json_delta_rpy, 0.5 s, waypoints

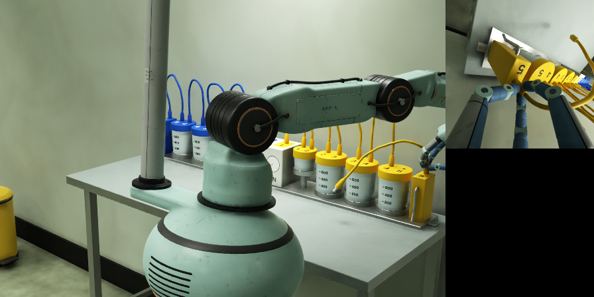R 652 -127 167, -3 56 -83, 8 82 56, 7, tips 0 -8 142, 11 8 146, -9 9 145. Base. Camera -970 -802 676, 72 64 -27, 67 -75 0

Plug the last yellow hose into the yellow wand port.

{"arm": {"position": {"x": 0.5, "y": 2.3, "z": -14.6}, "rotation": {"roll": -0.1, "pitch": 0.5, "yaw": 0.1}, "grip": 0.31, "thumb": {"thumb_x": 0.0, "thumb_y": 27.6, "thumb_z": -20.8}, "index": {"index_x": -41.8, "index_y": -25.5, "index_z": -46.0}, "middle": {"middle_x": 40.1, "middle_y": -26.4, "middle_z": -45.0}}, "base": {"forward": 0.2, "left": -0.4, "turn_left": 0.0}}
